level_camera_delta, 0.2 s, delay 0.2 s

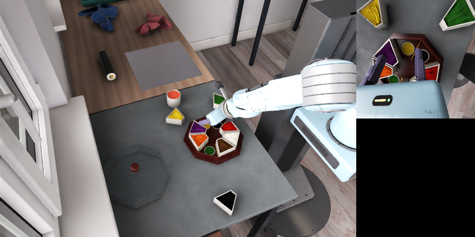R 146 789 697, -40 79 47, 76 -1 65, 67. Base. Camera 865, 0 76 65, 100 -1 0

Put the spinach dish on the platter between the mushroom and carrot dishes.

R532501587483473481500 B500500500
